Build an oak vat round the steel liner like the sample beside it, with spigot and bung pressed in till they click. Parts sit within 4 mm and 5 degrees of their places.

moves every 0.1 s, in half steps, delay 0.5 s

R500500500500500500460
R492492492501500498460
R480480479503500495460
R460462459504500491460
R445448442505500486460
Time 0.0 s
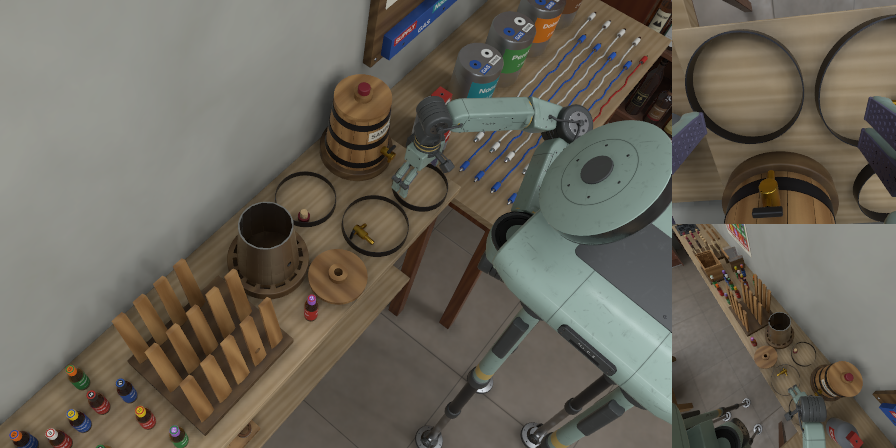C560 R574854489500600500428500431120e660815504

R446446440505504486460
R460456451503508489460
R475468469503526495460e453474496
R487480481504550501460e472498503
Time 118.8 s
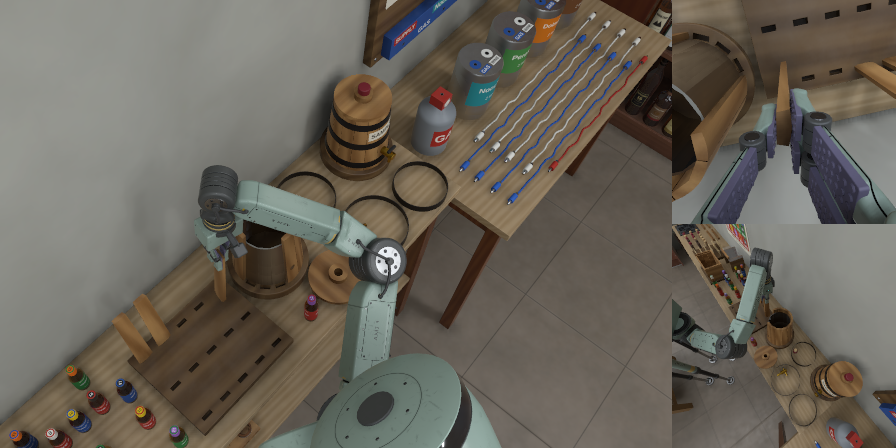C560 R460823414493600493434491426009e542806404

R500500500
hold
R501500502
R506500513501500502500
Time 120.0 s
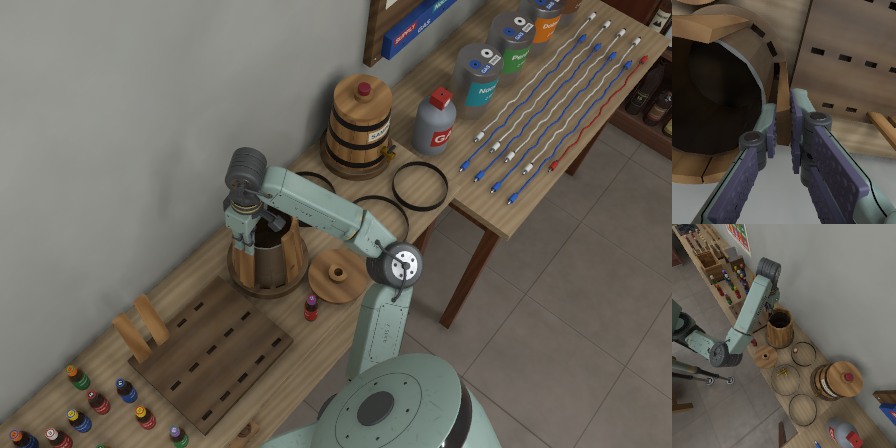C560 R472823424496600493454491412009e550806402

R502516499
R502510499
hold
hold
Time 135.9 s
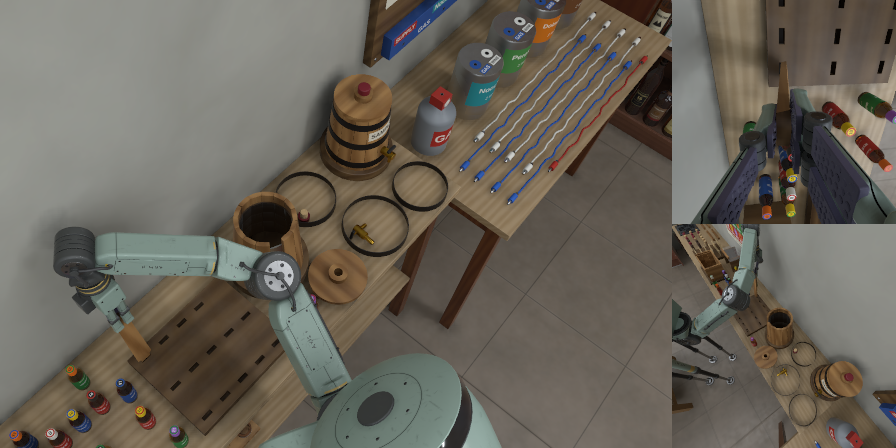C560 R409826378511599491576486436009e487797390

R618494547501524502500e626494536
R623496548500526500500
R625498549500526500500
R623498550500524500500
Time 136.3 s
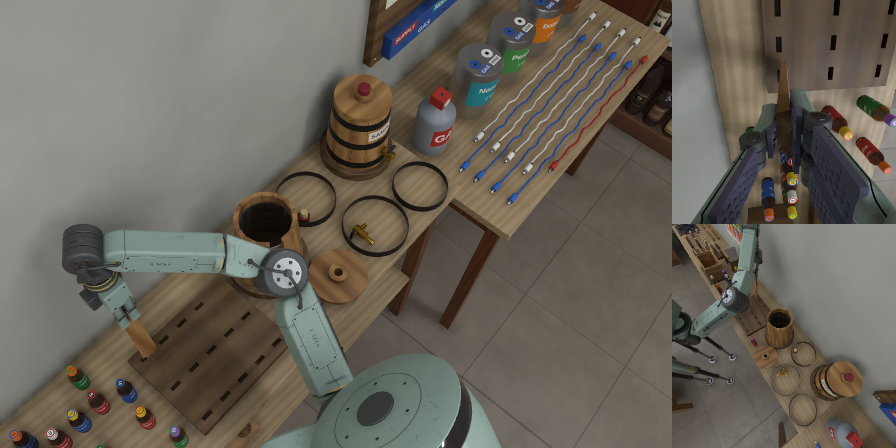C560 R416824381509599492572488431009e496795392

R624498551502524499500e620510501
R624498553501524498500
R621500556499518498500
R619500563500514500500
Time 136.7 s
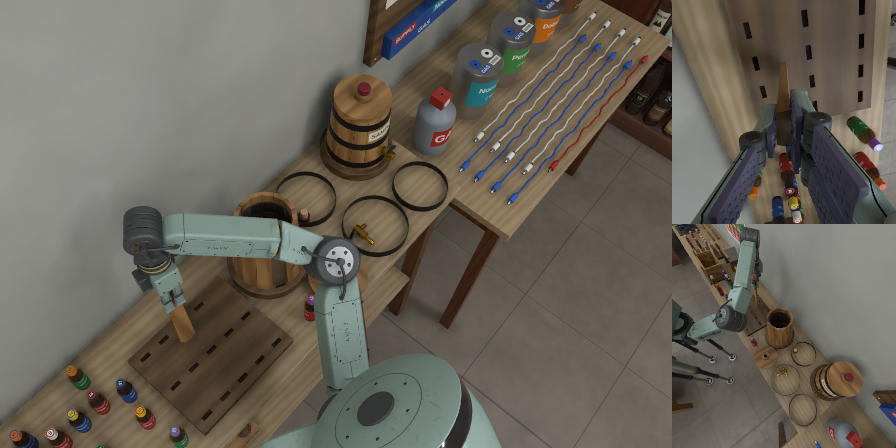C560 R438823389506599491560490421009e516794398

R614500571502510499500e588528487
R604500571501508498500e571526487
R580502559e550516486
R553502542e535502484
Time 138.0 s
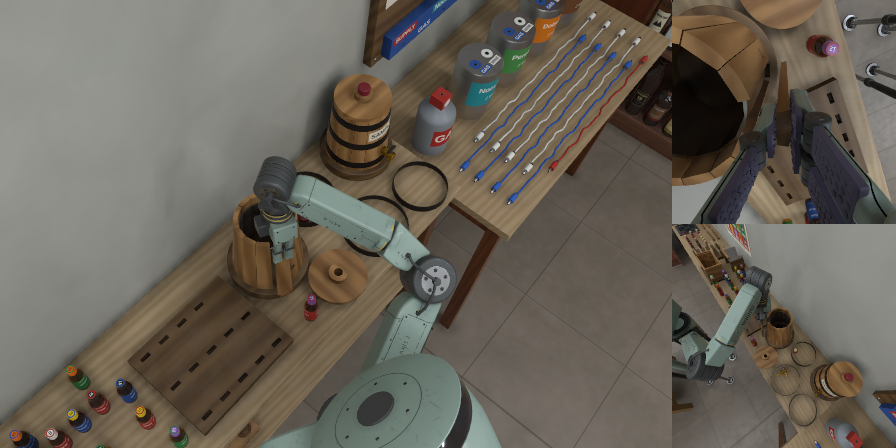C560 R490823417504600492540491409009e565800393

R493506519
R498512507502498501500
R500516500
R500516500
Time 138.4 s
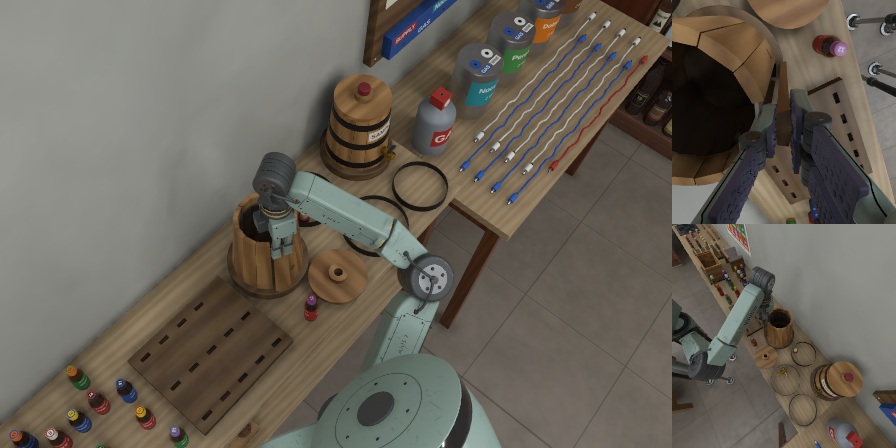C560 R489824421503600492540492409009e563801394

R498518501
R500516500
R500510500
hold
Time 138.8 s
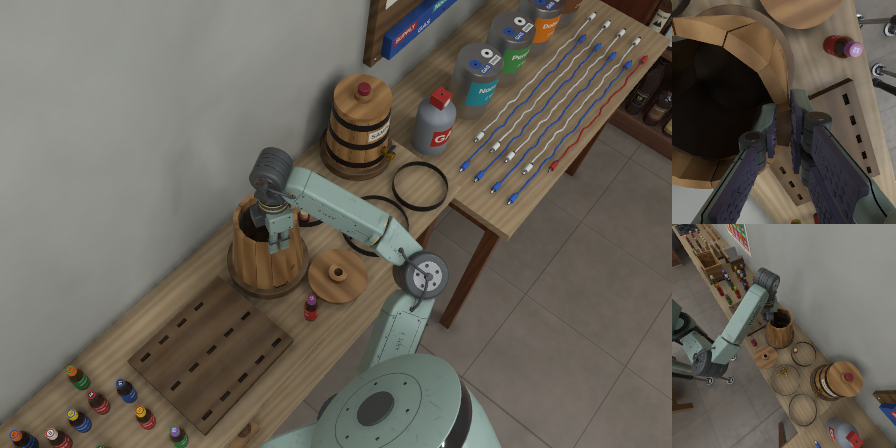C560 R488825424503600493541492409009e561801395

hold
R500502500500500500517
hold
hold
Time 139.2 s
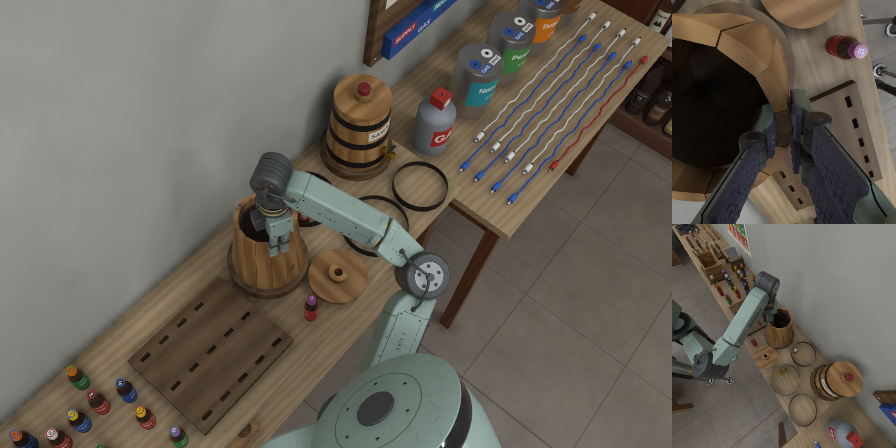C560 R488829424503600493541492409009e562803396

hold
hold
hold
R501488502
R499468502
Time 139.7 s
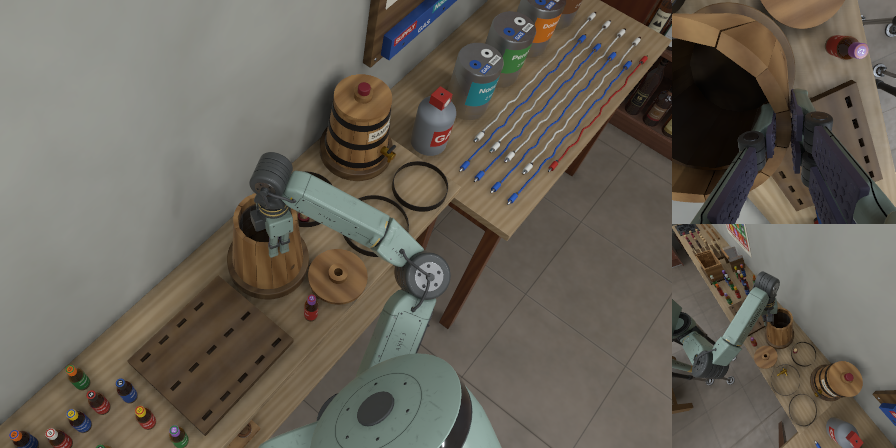C560 R487829424503600493541492409013e562803396

R505454505
R521456507e501468479
R552466515500502500500e526468466
R587482524502504499500e553480457
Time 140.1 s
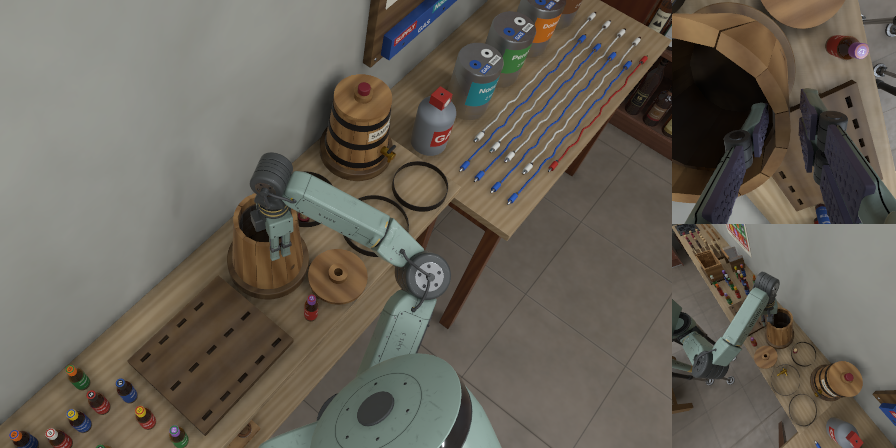C560 R488829424503600493541492409027e562803396

R612504532502506499500e571502458
R620530536
R618552537500504500500
R612566538500504500500
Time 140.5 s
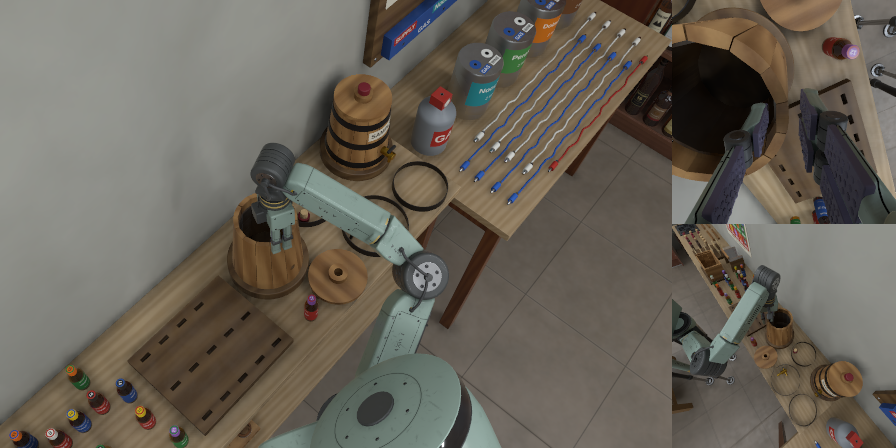C560 R489821425503600493541492409027e561799394

R606570538499504498500
R604576538e551530467
R601580537499504498500e546524465
R599580535
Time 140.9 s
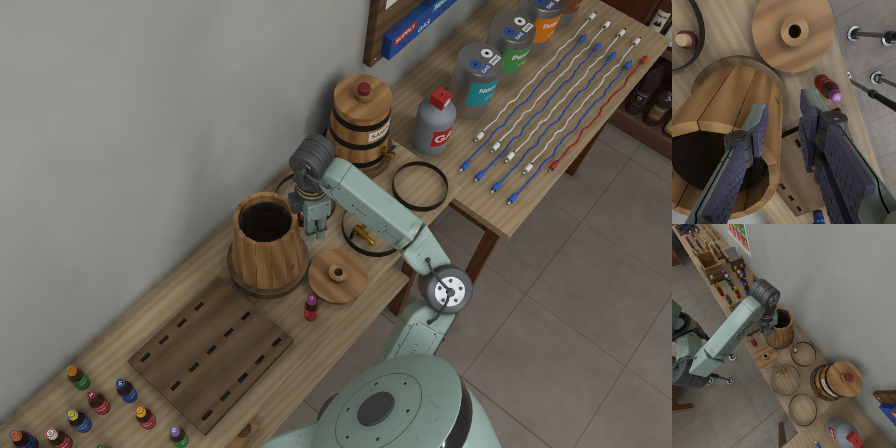C560 R513823432502600494538493408027e578801384

R594586535
R583590531499502498500e530526480
R563586524e521514480
R537570513
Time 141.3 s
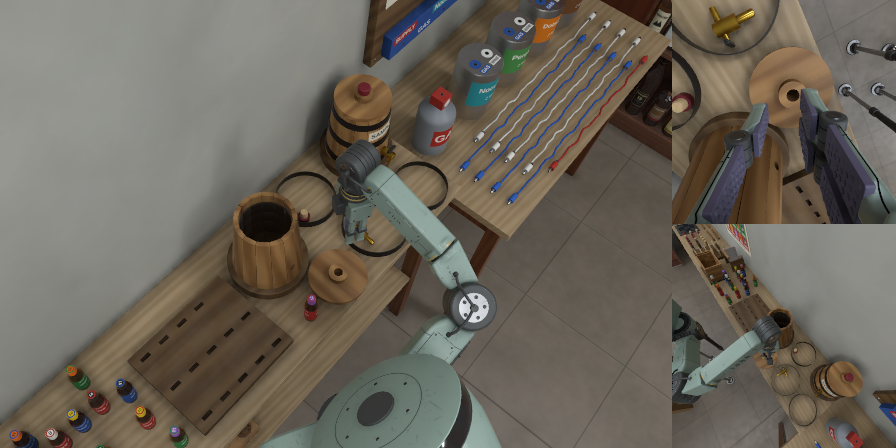C560 R532836439502600493536493407027e587807380

R514546505
hold
R500502500
hold
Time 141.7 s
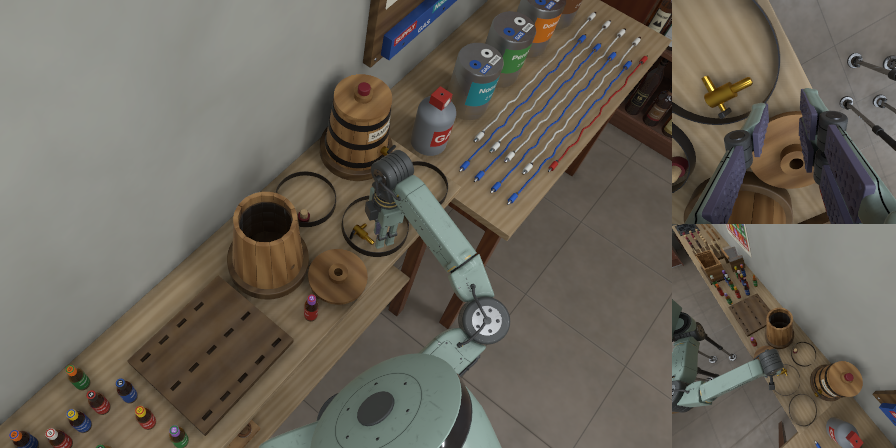C560 R551854446502600492535492407027e595814375

hold
R500512500500500500490
R500526500
R500540500
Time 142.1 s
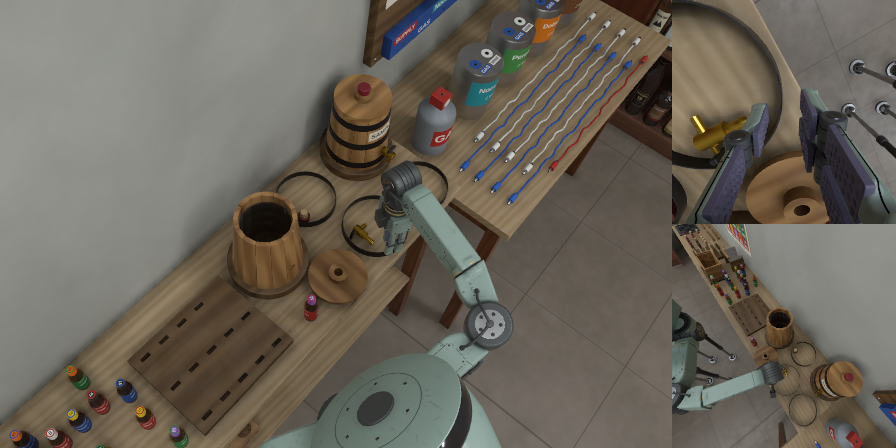C560 R556864448503600492534492406027e597817374

R499544498
R499540498
R500530500
R500518500
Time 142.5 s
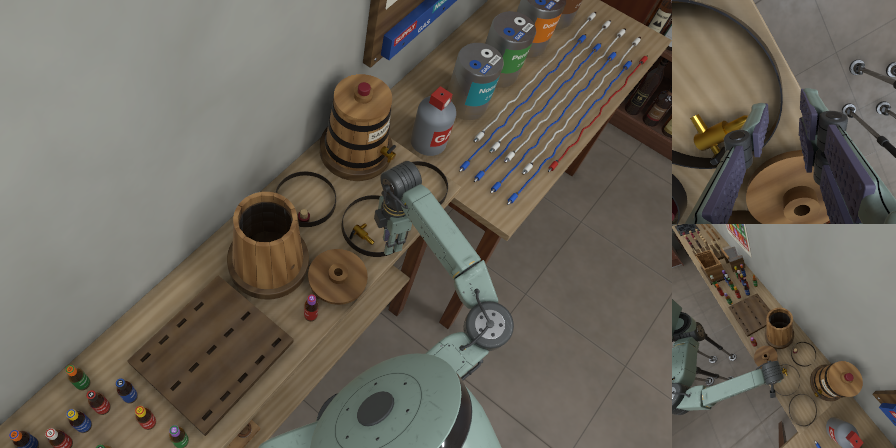C560 R556865447503600492534492406026e597817374

hold
hold
R500498500500500500483
hold
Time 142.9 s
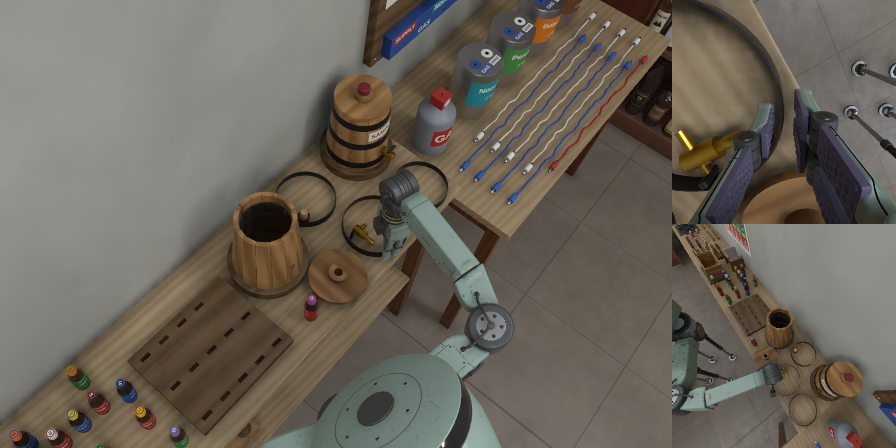C560 R556873447503600492534492406017e599821374

R500500500
hold
hold
hold
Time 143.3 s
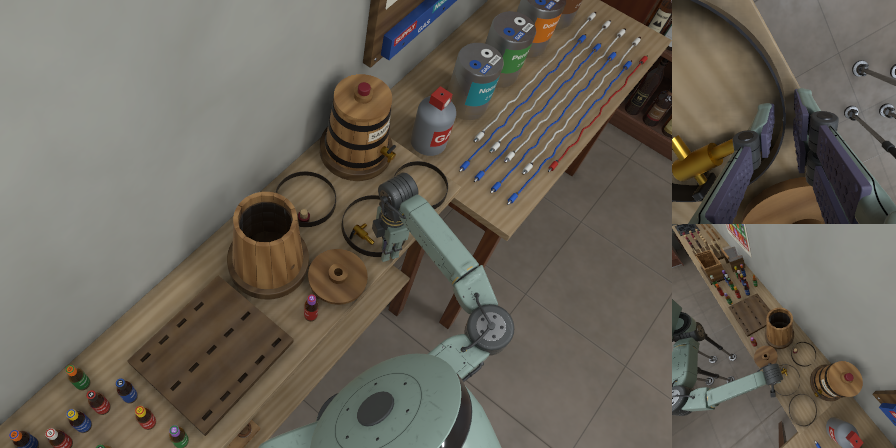C560 R556875447503600492534492406017e599822374

hold
hold
R500498500
R500484500
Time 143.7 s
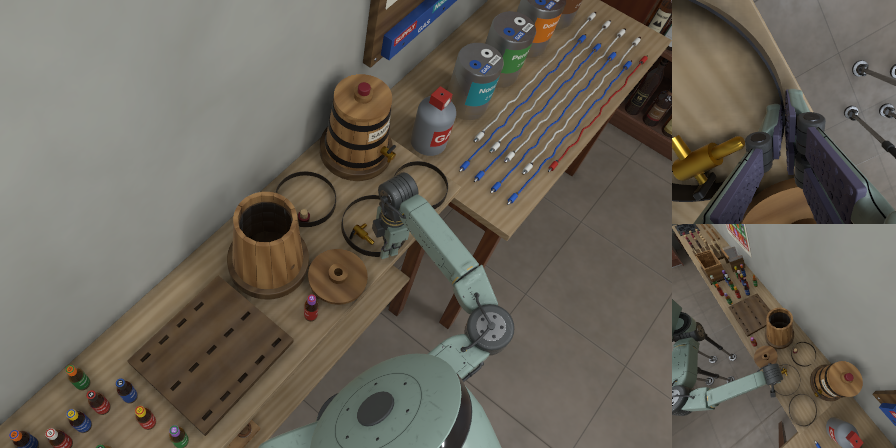C560 R556875447503600492534492406002e599822374

R500466500
R500456500
R498458501
R498472501
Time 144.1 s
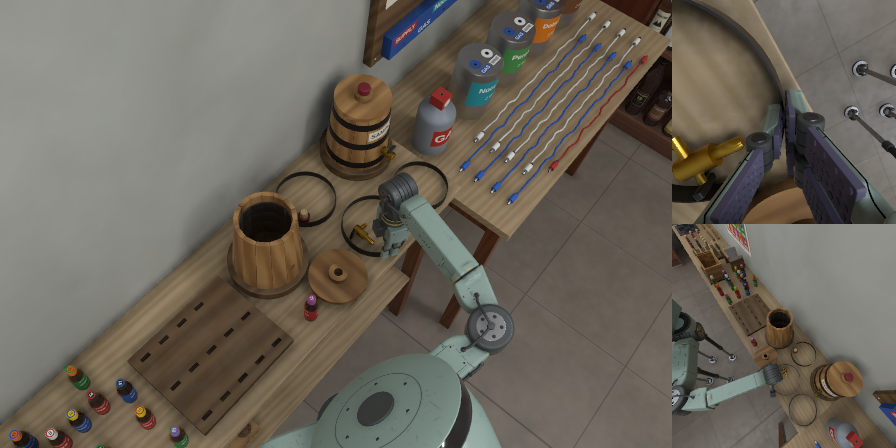C560 R556875447503600492534491406001e599822374

hold
hold
hold
R498478501
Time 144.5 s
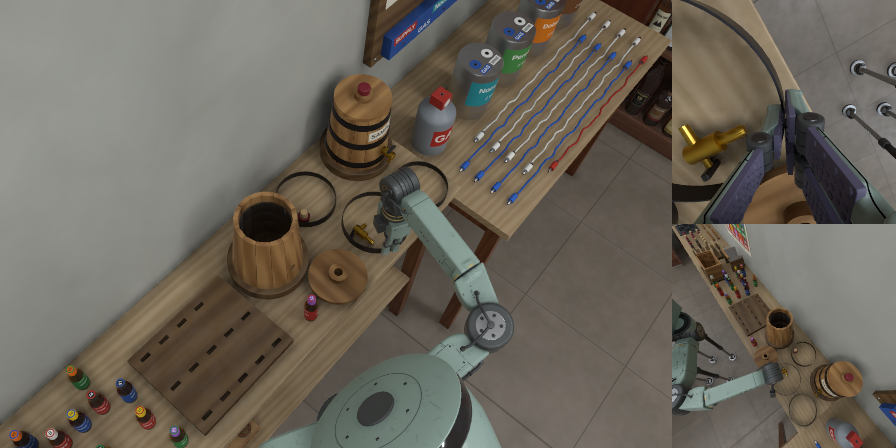C560 R556869447503600492534491406001e598819374

R492450500501502502500
R473416499501506504500
R454398498501510504500
R433390497499514504500
R420396495498514507500
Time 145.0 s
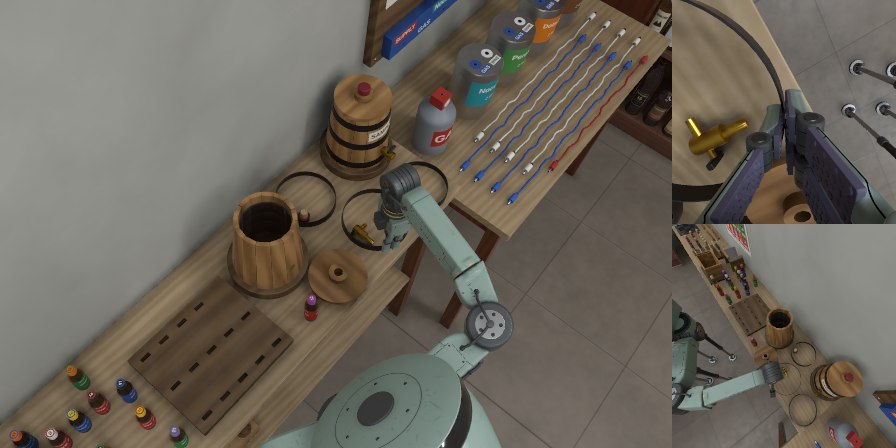C560 R556866447503600492534491406001e597817374

R411398491498514507500
R410406487498514507500
R402408481498514507500e442458524
R398418474497512505500
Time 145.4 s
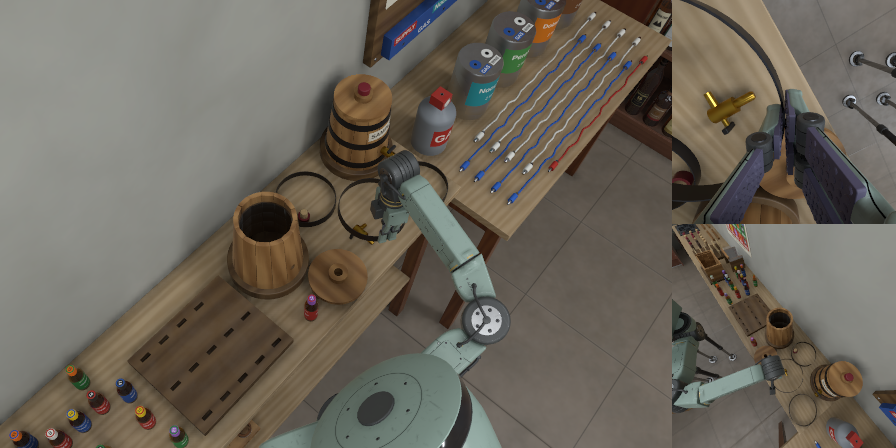C560 R550849447501600492529492405001e591807376

R393434463501512502500
R391452449502512499500e455470510
R387472435501510498500e461486517
R388490431501508496500e463496523
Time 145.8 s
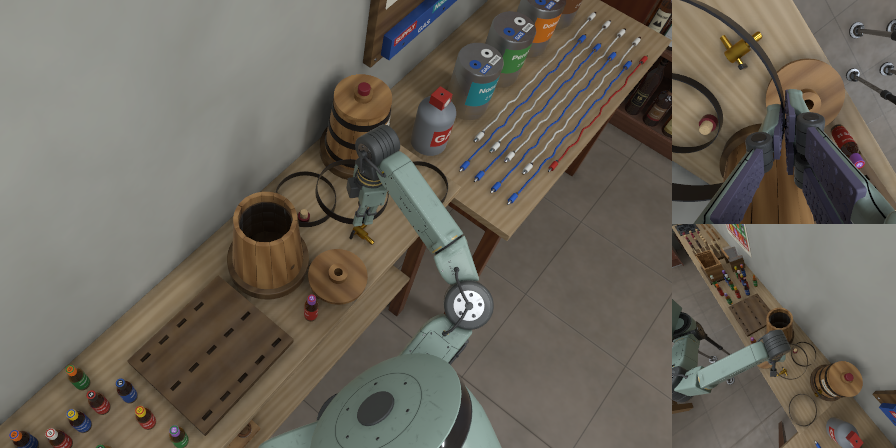C560 R534830445496599490521491403001e582799380

R391506428502506493500e461498525
R400514430502504493500e459500526
R420516441503502495500e463502523
R446512461501500498500e471502516
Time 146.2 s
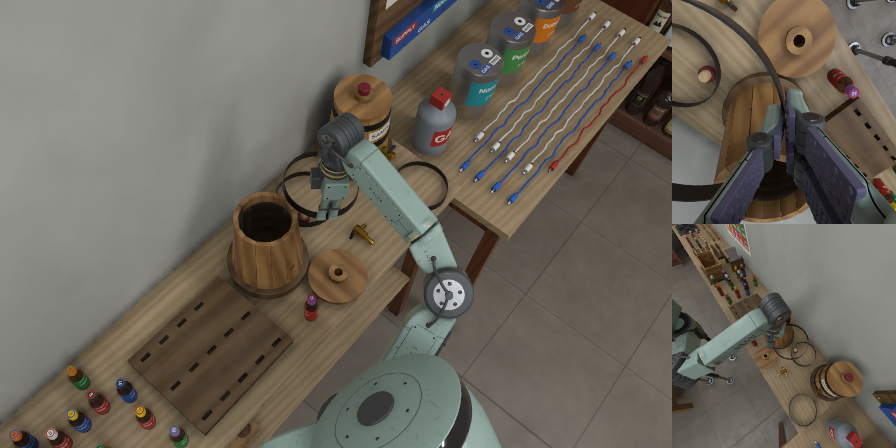C560 R512816438494599490512491401001e571792382

R474506482e486500508
R493502496500500500500e495500503
hold
hold
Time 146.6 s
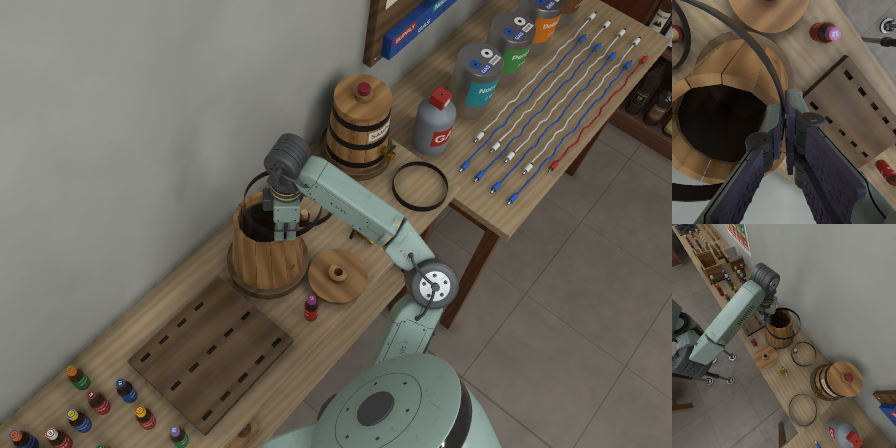C560 R490816423499600492507492401001e563791387

R500498500
hold
R499500504502500499500
R498504515
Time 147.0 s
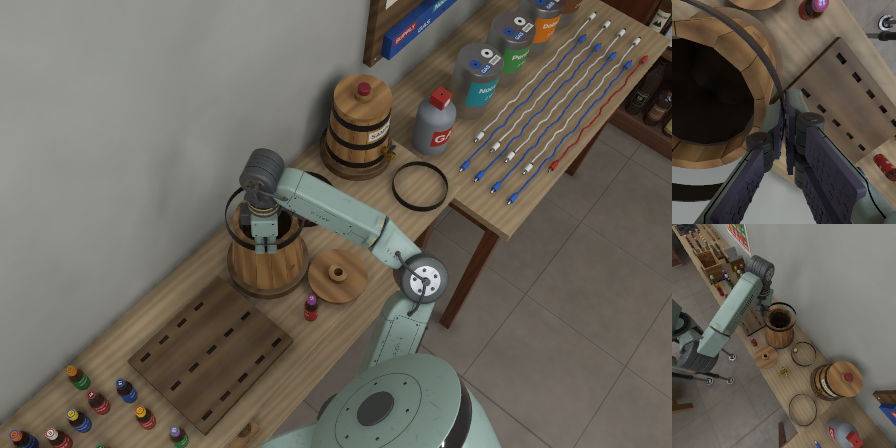C560 R482818418500600492507492401001e559791389

R498510517502500499500
R499516513
R498514509
R499510511
R498504515
R500500516
